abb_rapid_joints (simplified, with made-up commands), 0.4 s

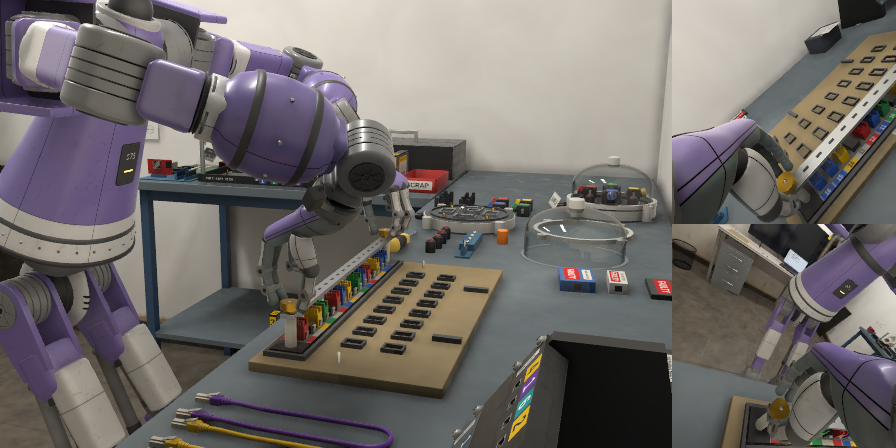R joints 106 42 -105 75 124 -95 -129, 434 -226 88, -4 3 -100, -92 39 5, 29, tips 15 25 124, 23 68 125, 7 69 126, -10 40 66. L joints 95 74 -99 128 36 -48 59, 433 224 85, 4 -1 -100, -96 27 -4, 29, tips 15 -25 124, 24 -69 125, 6 -69 125, -10 -41 66. Torso joints 471. Base. Camera 797 -1075 384, -33 92 -21, 94 33 0
T_ROB_R: MoveAbsJ [106.1,42.1,-105.5,74.5,123.9,-95.0,-128.6], v10, fine, tool0;
T_ROB_R: g_MoveTo 28.8;
T_ROB_R: Set_thumb [15.0,24.8,124.1];
T_ROB_R: Set_index [23.2,68.5,125.4];
T_ROB_R: Set_middle [6.7,68.8,125.7];
T_ROB_R: Set_ring [-9.7,40.2,65.7];
T_ROB_L: MoveAbsJ [94.6,74.2,-98.5,128.5,36.3,-48.0,59.2], v10, fine, tool0;
T_ROB_L: g_MoveTo 29.0;
T_ROB_L: Set_thumb [14.7,-24.9,124.5];
T_ROB_L: Set_index [23.9,-68.8,125.4];
T_ROB_L: Set_middle [6.3,-68.9,125.2];
T_ROB_L: Set_ring [-9.7,-40.5,66.1];
Set_torso [471.2];
Set_base [0.0,0.0,0.0];

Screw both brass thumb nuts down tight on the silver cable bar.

T_ROB_R: MoveAbsJ [108.4,33.3,-108.9,79.3,107.1,-106.7,-156.8], v100, fine, tool0;
T_ROB_R: g_MoveTo 16.4;
T_ROB_R: Set_thumb [15.1,30.4,124.1];
T_ROB_R: Set_index [23.3,61.0,125.5];
T_ROB_R: Set_middle [6.7,59.5,124.7];
T_ROB_R: Set_ring [-9.7,40.2,65.8];
T_ROB_L: MoveAbsJ [88.3,59.8,-91.5,131.3,27.7,-90.8,103.9], v150, fine, tool0;
T_ROB_L: g_MoveTo 15.6;
T_ROB_L: Set_thumb [14.8,-32.2,124.5];
T_ROB_L: Set_index [23.9,-61.3,125.4];
T_ROB_L: Set_middle [6.3,-61.4,125.3];
T_ROB_L: Set_ring [-9.7,-40.5,66.2];
Set_base [0.1,0.0,0.0];
